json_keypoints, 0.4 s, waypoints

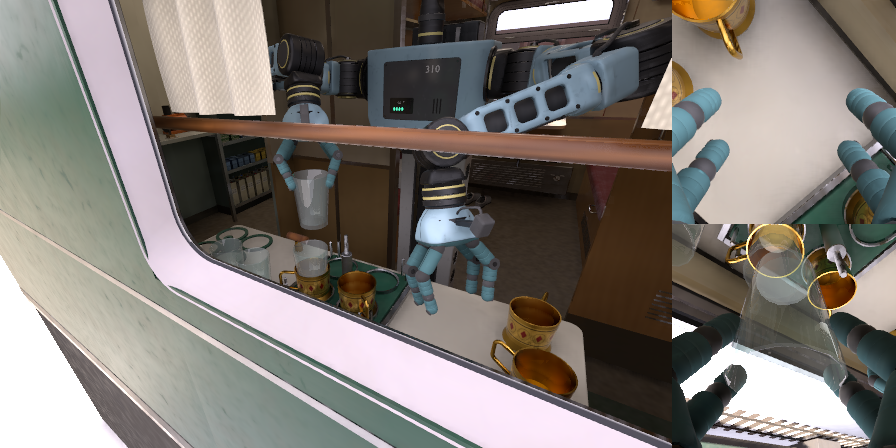R 535 -46 976, 30 23 -92, -61 79 0, 49, tips 19 -32 130, 19 33 131, -19 34 131, -19 -32 131. L 562 227 847, 23 25 -94, 73 -69 0, 73, tips 19 44 131, 19 -45 131, -19 -45 131, -19 44 131. Base. Camera 961 294 1154, -74 -50 -44, -54 84 -5
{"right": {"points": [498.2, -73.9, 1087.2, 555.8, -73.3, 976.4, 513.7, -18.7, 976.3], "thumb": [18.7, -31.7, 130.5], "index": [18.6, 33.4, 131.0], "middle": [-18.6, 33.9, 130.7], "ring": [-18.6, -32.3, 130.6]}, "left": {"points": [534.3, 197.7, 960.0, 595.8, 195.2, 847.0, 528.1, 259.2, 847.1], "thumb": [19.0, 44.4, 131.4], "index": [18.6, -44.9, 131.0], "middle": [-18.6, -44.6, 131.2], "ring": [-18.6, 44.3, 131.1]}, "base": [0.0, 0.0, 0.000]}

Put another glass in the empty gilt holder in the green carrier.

{"right": {"points": [531.2, 7.6, 1044.5, 579.7, 32.2, 934.2, 534.1, 61.5, 934.0], "thumb": [18.4, -16.2, 126.9], "index": [18.6, 8.7, 124.4], "middle": [-18.6, 8.6, 124.4], "ring": [-18.6, -7.9, 123.9]}, "left": {"points": [548.1, 304.4, 937.3, 616.9, 302.7, 828.6, 555.8, 372.6, 828.5], "thumb": [19.0, 45.0, 131.4], "index": [18.6, -45.0, 131.0], "middle": [-18.6, -44.9, 131.1], "ring": [-18.6, 44.6, 131.1]}, "base": [-0.1, 0.0, 0.000]}
